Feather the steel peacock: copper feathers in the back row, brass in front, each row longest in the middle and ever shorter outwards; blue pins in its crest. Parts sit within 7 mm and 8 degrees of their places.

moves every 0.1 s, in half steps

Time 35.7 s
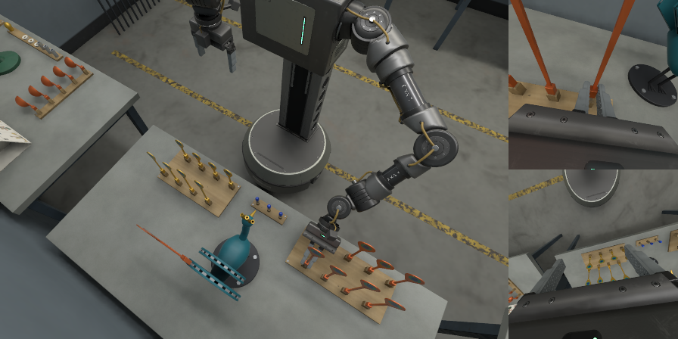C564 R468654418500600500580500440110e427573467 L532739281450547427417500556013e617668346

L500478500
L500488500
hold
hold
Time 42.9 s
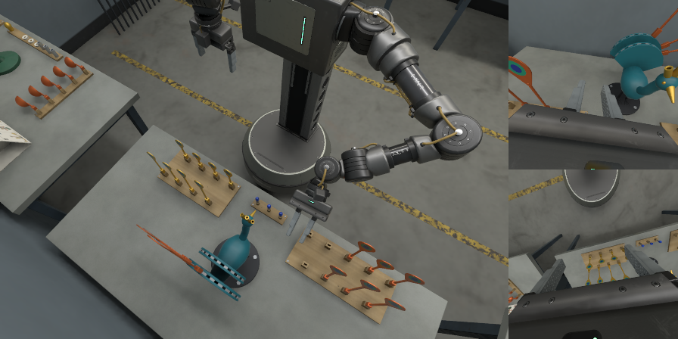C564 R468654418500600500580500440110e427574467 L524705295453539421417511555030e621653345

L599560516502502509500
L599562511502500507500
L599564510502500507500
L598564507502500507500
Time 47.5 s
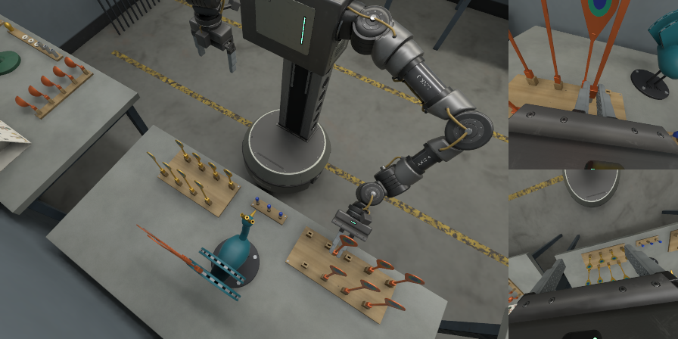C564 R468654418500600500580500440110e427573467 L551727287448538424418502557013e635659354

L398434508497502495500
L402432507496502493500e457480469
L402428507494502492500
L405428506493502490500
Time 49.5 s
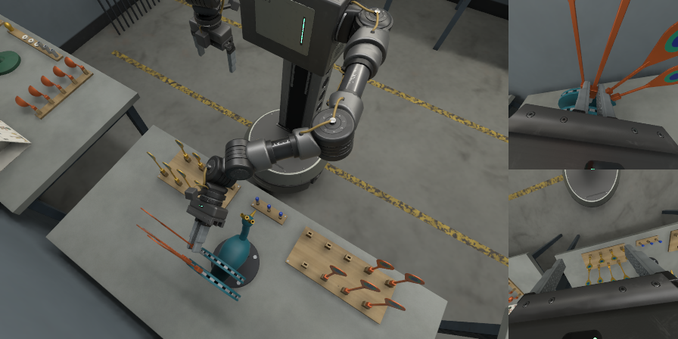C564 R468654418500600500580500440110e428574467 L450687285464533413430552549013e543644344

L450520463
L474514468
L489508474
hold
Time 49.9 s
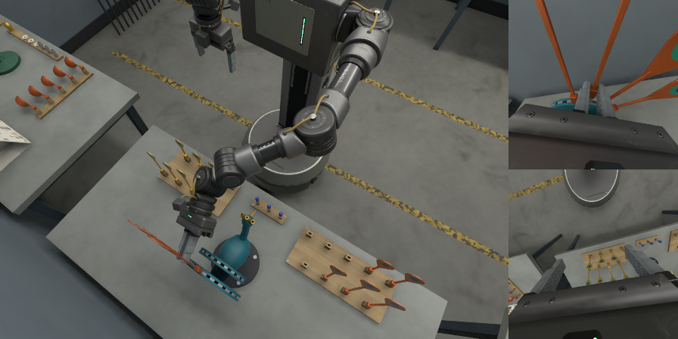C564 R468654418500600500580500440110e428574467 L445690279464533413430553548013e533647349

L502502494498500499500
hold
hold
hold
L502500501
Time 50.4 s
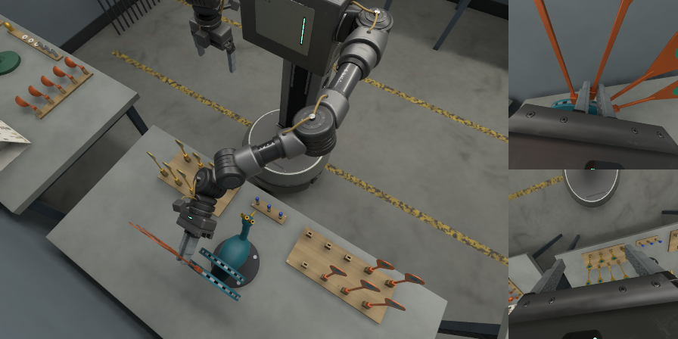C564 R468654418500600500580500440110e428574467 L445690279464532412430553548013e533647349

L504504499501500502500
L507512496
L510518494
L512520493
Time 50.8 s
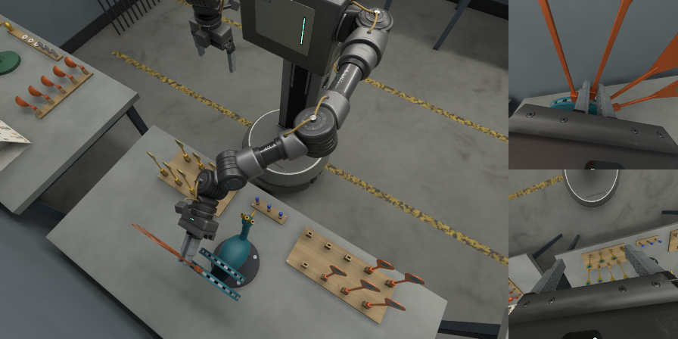C564 R468654418500600500580500440110e427574467 L446692278464532412430552548013e534648348

L510518494
L507514496
L505510497
hold
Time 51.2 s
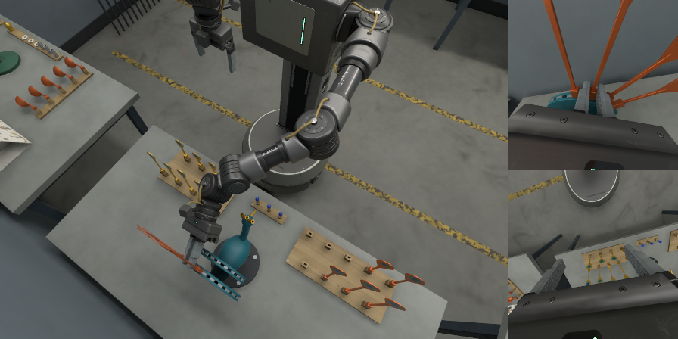C564 R468654418500600500580500440110e428574467 L448695277464532412430552548013e535650348

hold
L502500501500500500510
L502500501500500500505
hold
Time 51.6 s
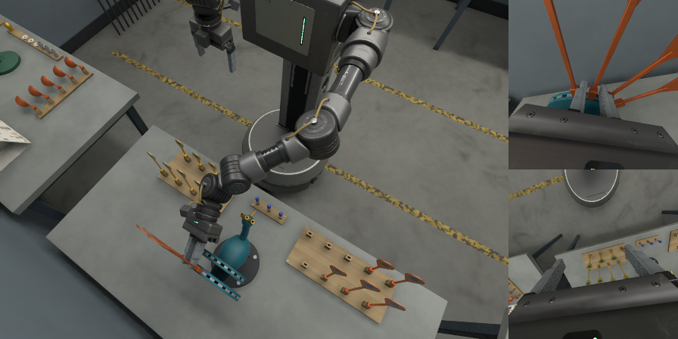C564 R468654418500600500580500440110e427574467 L448696277464532412430553548021e535650348

hold
hold
L504496509
L507494519
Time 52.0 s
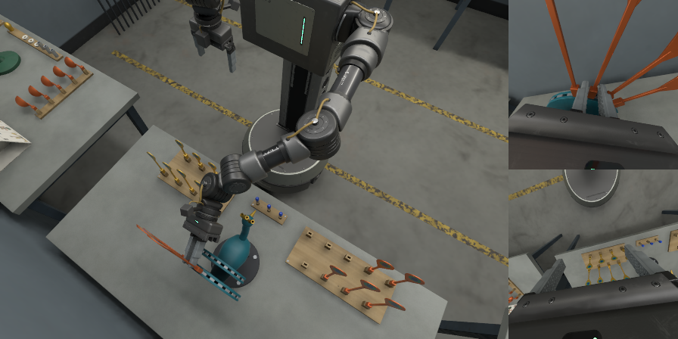C564 R468654418500600500580500440110e428574467 L449695278464532412430552548018e536649348

L515486534
L523480542502500501512
L544470544503500503500
L563464541507498504500
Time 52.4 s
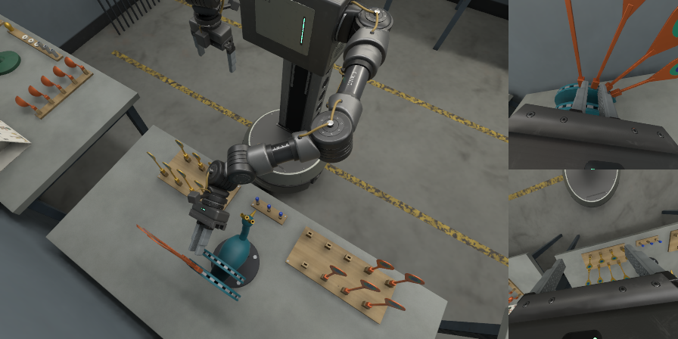C564 R468654418500600500580500440110e427574467 L455691286464533413429551549027e543647344

L589462530510498507500
L605466519513498512500
L616482510513498514500
L617498506515498515500
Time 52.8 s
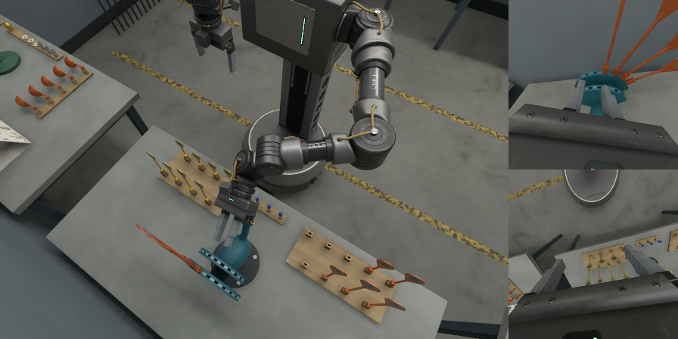C564 R468654418500600500580500440110e427574467 L474686289462537415425541552030e563645337

L618516502514498516500
L615530499514498516500
L611542496514498516500
L607548495512500516500
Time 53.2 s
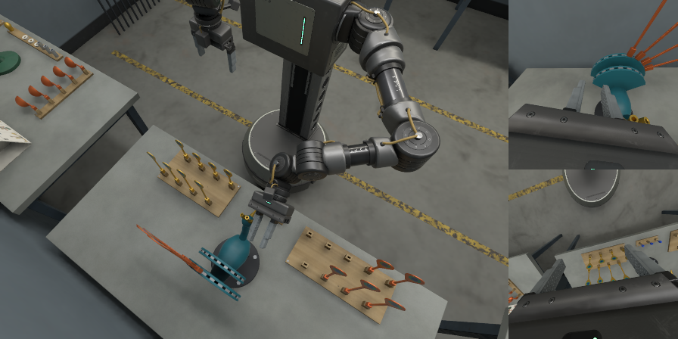C564 R468654418500600500580500440110e427574467 L496692289459540418421528554030e588648336

L605556495510500515500
L604562494508500515500e613520528
L600566493508500515500e601520531
L596570492506500514500
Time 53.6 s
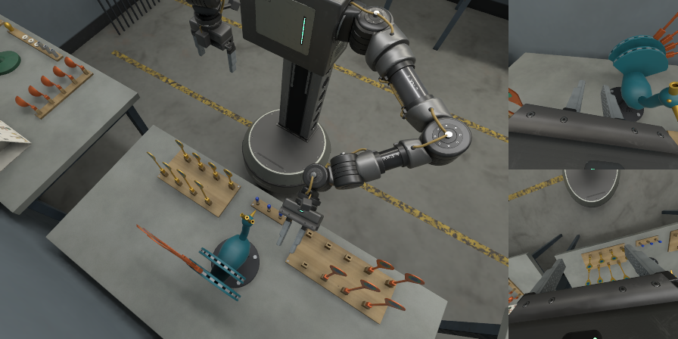C564 R468654418500600500580500440110e427573467 L516704288455541421418516555030e610652341

L592574491506500514500
L591574488504500514500
L589576486505500512500
L587578485503500511500
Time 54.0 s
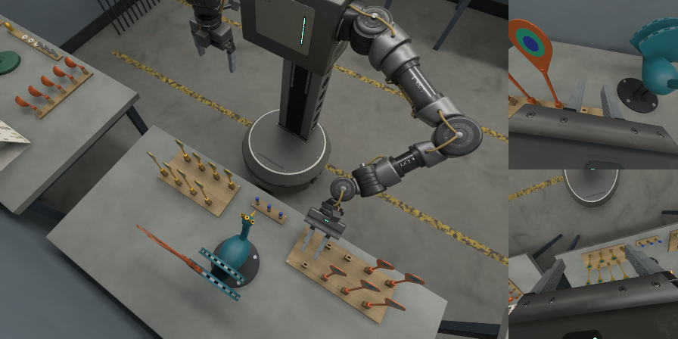C564 R468654418500600500580500440110e427574467 L532717286452540422417508556030e624657347

L582580482503500511500
L579582479502502509500
L567578476502502507500
L553570476500500506500e489528501
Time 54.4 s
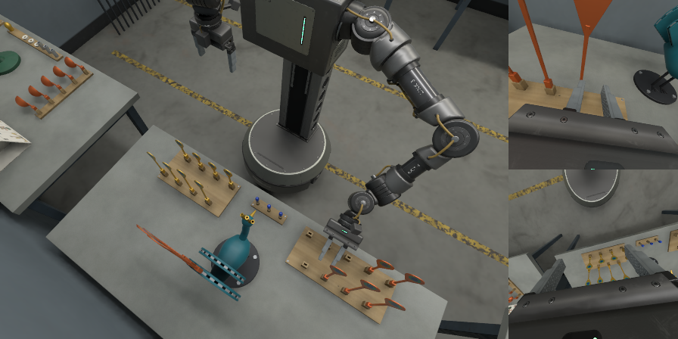C564 R468654418500600500580500440110e427574467 L547733281448539424418502557030e628663351

L530554473501500504500
L511540470
L491528464
L479524463
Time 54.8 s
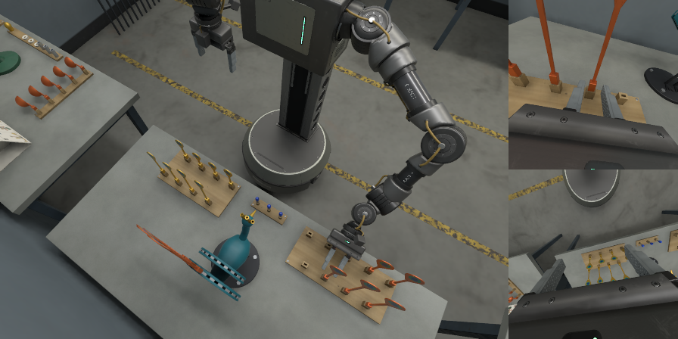C564 R468654418500600500580500440110e427574467 L551742276447538424418500557030e623668350

L480516469
L486510477
hold
L497500497499500502500
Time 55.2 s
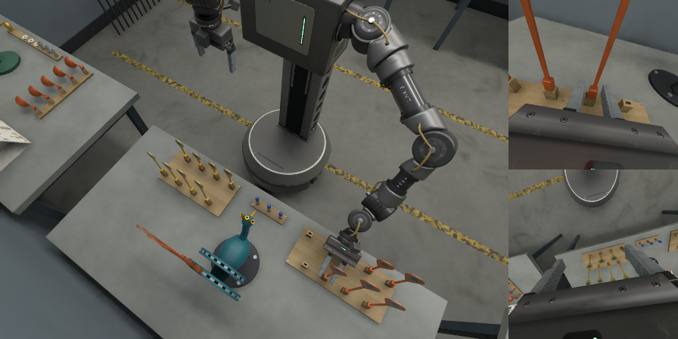C564 R468654418500600500580500440110e427574467 L548744271448538424418500557030e618671348

hold
hold
hold
L500500500500500500478
hold
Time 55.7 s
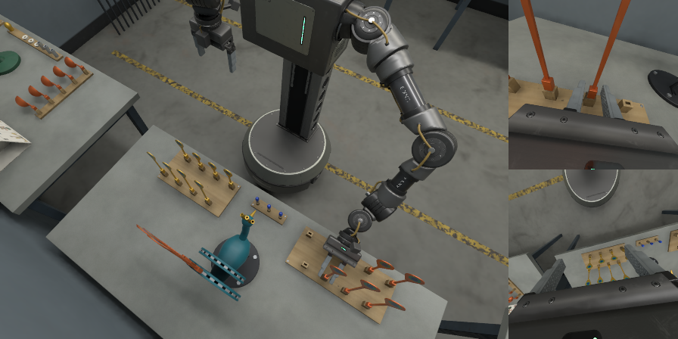C564 R468654418500600500580500440110e427574467 L547744271447537424418500557030e618671348

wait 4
L500500500500500500495
hold
L500494500
L500488500
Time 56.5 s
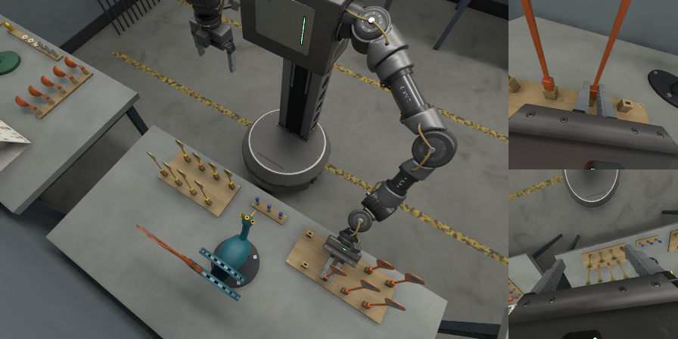C564 R468654418500600500580500440110e427574467 L547744271447538424418500557013e618671348

L500476500
L499466502
L499462502
L500466500
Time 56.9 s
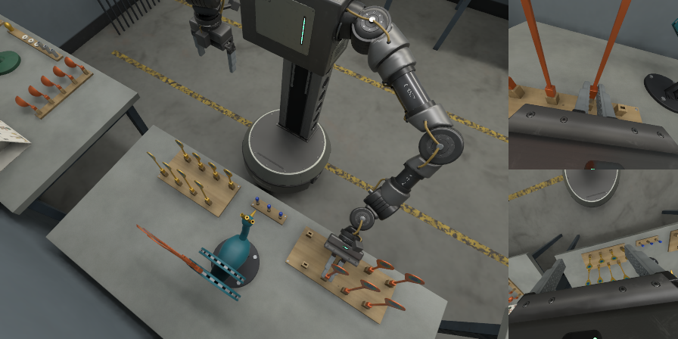C564 R468654418500600500580500440110e427574467 L547738271447537424418500557013e621667348

L500476500
hold
hold
hold
L492494500
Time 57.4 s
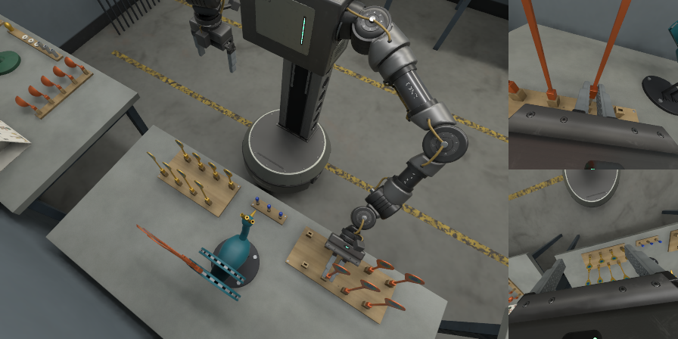C564 R468654418500600500580500440110e427574467 L547736271447537424418500557013e622666348

L480486498
L460472495503498505500
L443462494506498508500
L424450491509498513500
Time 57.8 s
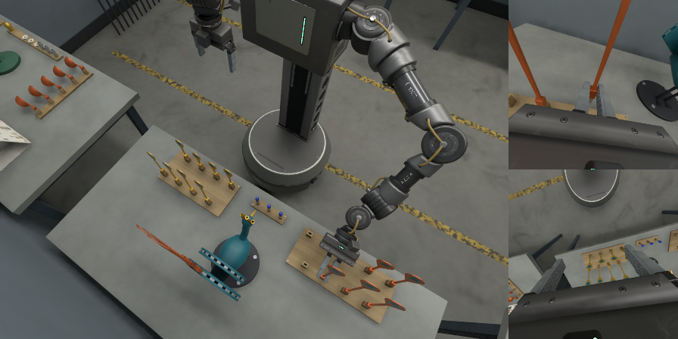C564 R468654418500600500580500440110e427574467 L542733270447537424417497556013e620665347

L408440486510500515500
L402438485513500518500e453480476
L403436483513500518500e445478474
L402434480513500520500
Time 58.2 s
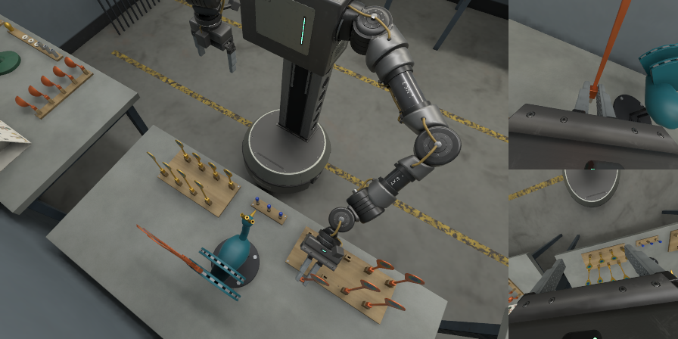C564 R468654418500600500580500440110e427573467 L523720267443537427418482555013e611661343

L404436481513500520500
L404434481513500520500
L404432481513500520500
L404430481512500522500
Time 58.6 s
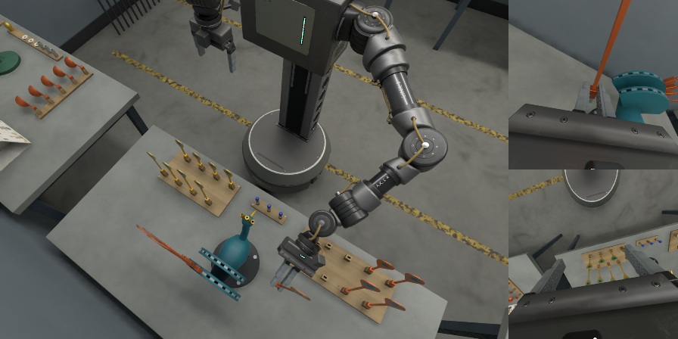C564 R468654418500600500580500440110e427573467 L506709263438536430421468553013e599659339

L404432479512500522500
L410436481513500520500
L416438482512500518500
L429450488507500512500
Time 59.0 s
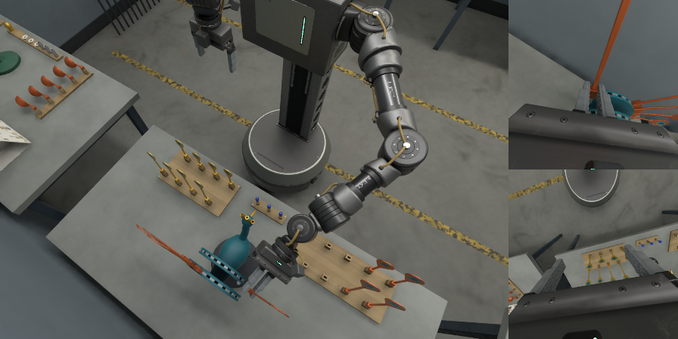C564 R468654418500600500580500440110e427573467 L486695259433533434428451549013e585656337

L440464491504500507500
L457478496503500505500
L471486498
L487494501
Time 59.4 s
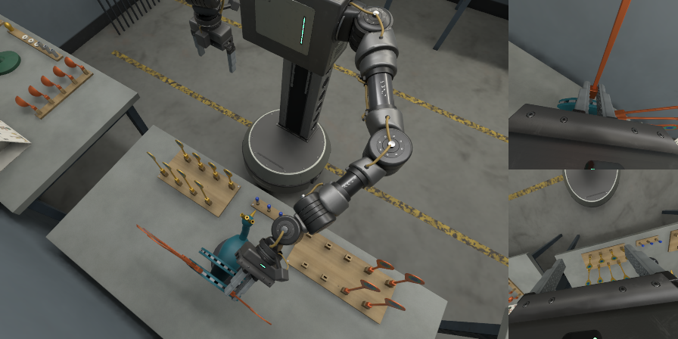C564 R468654418500600500580500440110e427573467 L476691258431532435430447547013e576655337

hold
hold
hold
L499502502
L498504501498502499500
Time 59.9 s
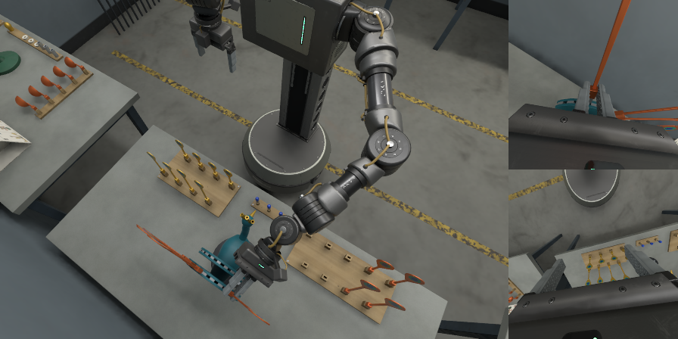C564 R468654418500600500580500440110e427573467 L476690258431532435430447547013e576655337

L497506503
L495510505
L491514508
L489518509
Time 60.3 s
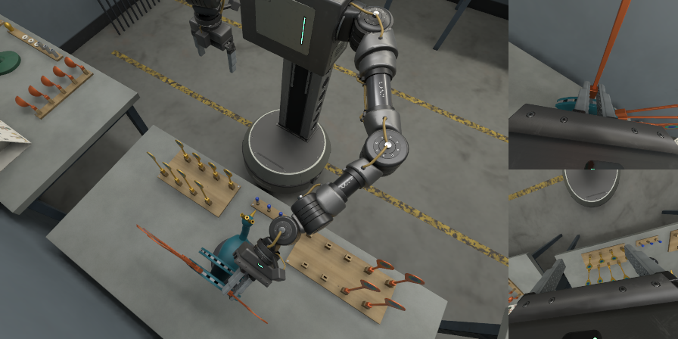C564 R468654418500600500580500440110e427573467 L475692258431532435430447548013e575657337

L490520507
L491520508
L494514507
L495508505
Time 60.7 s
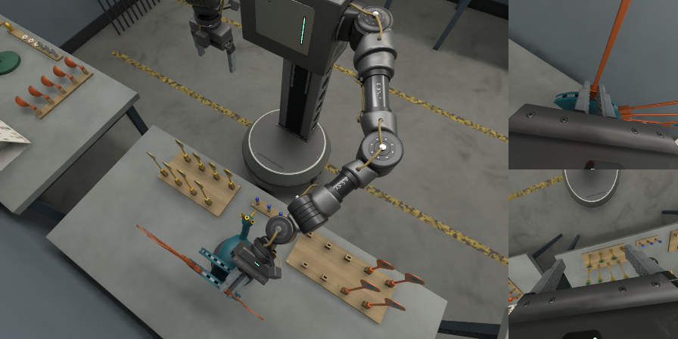C564 R468654418500600500580500440110e427573467 L473696260431531435430447548013e573659337

hold
L499500502
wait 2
L499500502500500500510
L499500502500500500505
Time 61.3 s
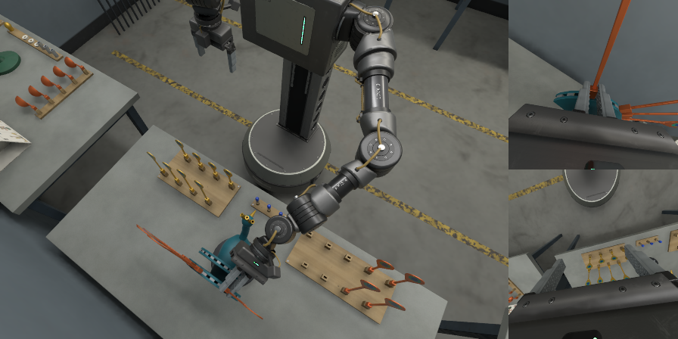C564 R468654418500600500580500440110e427573467 L473697260431531435430447548019e573659338

hold
hold
L505498504
L512494510e518488497
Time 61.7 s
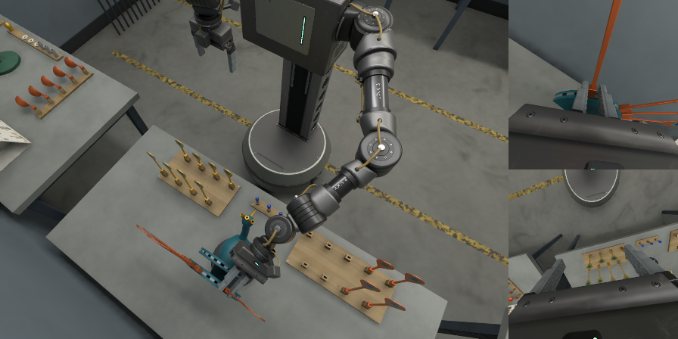C564 R468654418500600500580500440110e427573467 L473697260431531435430447548018e573659338

L524490519
L535484531
L554490538501500498512
L572500539497500497500
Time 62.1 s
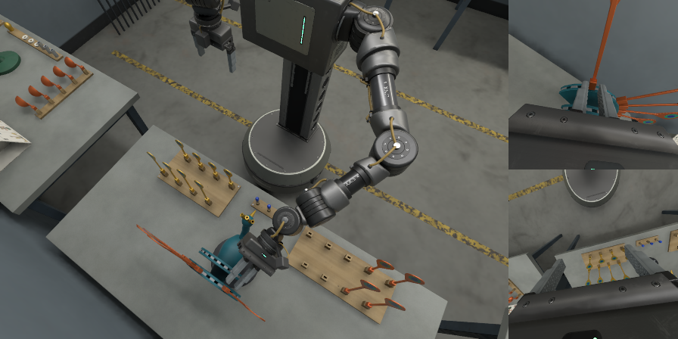C564 R468654418500600500580500440110e427573467 L478695265431531435430447548018e583657337

L590516536495498496500
L603532532491498493500
L608540529490498493500
L609544527488498492500
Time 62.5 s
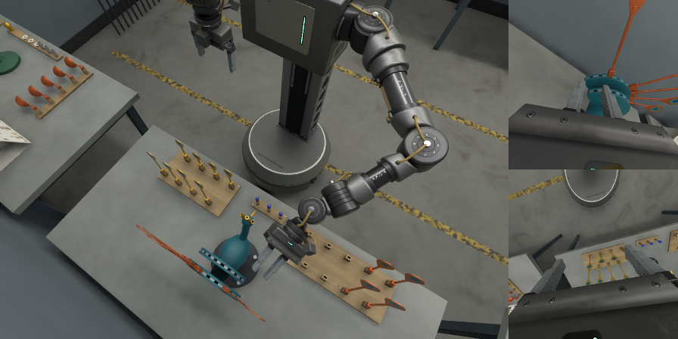C564 R468654418500600500580500440110e427573467 L496698271433531432428452549030e602658339

L609546527486498492500e582508525
L607546526484498489500e577508528
L606548528484498489500e574510532
L606546528484498489500
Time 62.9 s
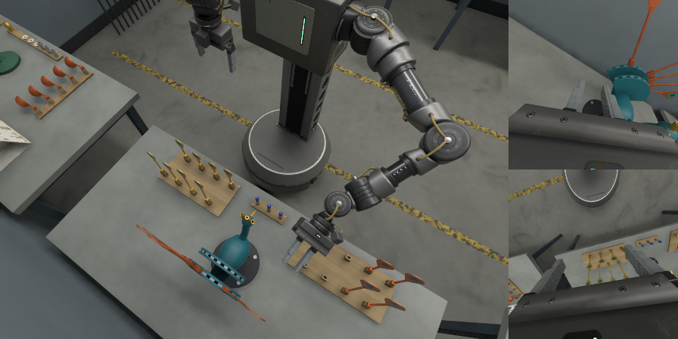C564 R468654418500600500580500440110e427574467 L519708277436528428424463553030e618660345

L606546528482498489500
L607544526482498489500
L607546526482498489500
L607546524482498491500
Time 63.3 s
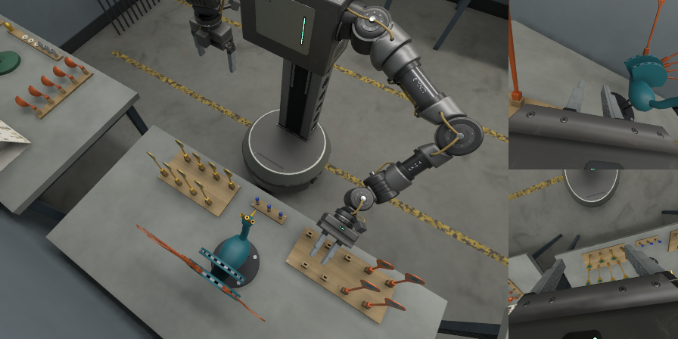C564 R468654418500600500580500440110e427574467 L538716282439525425421473555030e630662352

L607548524482498491500
L607546520484498489500
L608550516484498489500
L607550512484498491500
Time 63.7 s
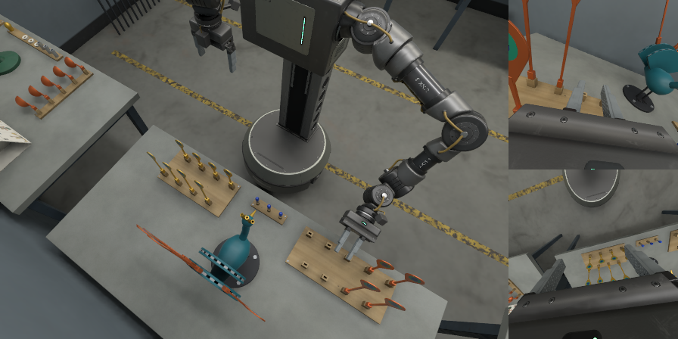C564 R468654418500600500580500440110e427574467 L561726286442520421419486557030e638665358

L606554507486498492500
L604552500486498492500e499528510
L591550493488498492500
L573546485491500495500
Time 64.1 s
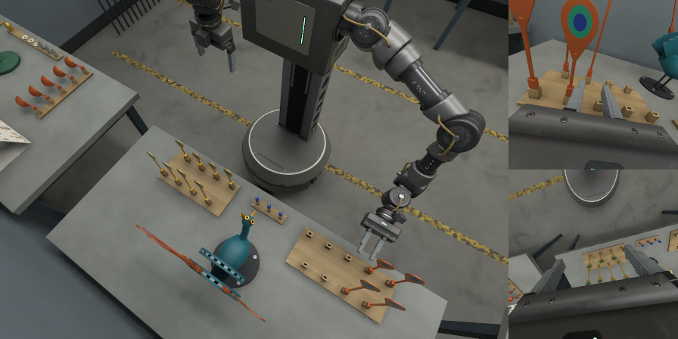C564 R468654418500600500580500440110e427573467 L581737287443516419418496557030e638670360

L552540477493500496500
L529528473
L505518468
L486510463
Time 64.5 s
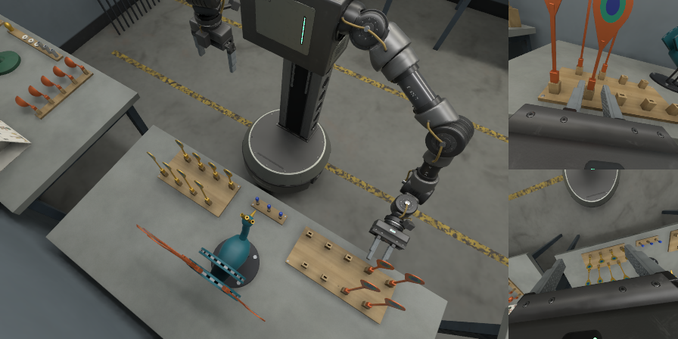C564 R468654418500600500580500440110e427573467 L588743282443514419418500557030e635677361

L477506462500498500500
L482504470
L488502482
hold
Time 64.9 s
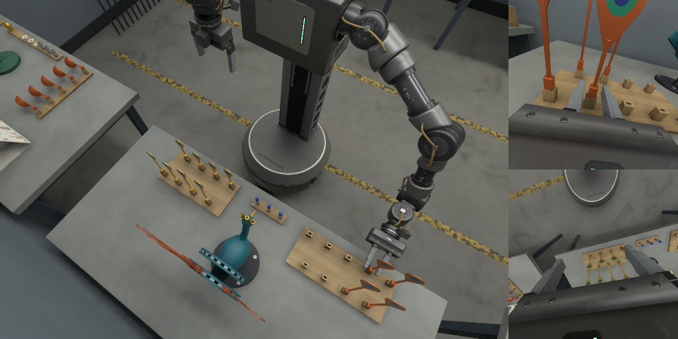C564 R468654418500600500580500440110e427573467 L585744276444514418418500557030e631680359

L498500499
hold
hold
L500500500500500500478
hold
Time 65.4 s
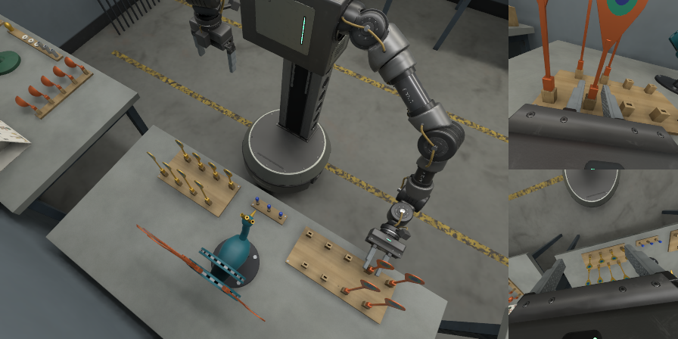C564 R468654418500600500580500440110e427573467 L585744275444514418418500557030e631680359

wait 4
L500498500500500500495
hold
hold
L500492500
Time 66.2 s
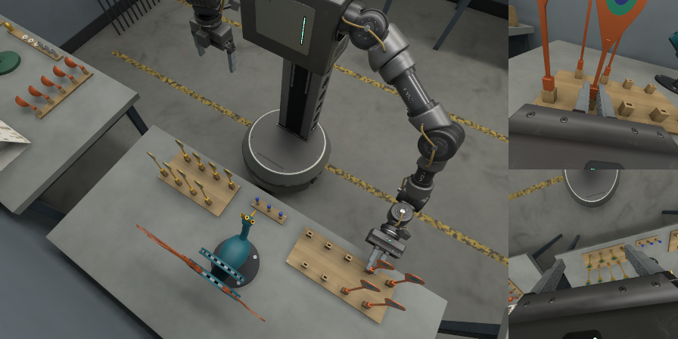C564 R468654418500600500580500440110e427573467 L585744275444514418418500557013e631680359

L500482500
L500470500
L500462500
L499464502
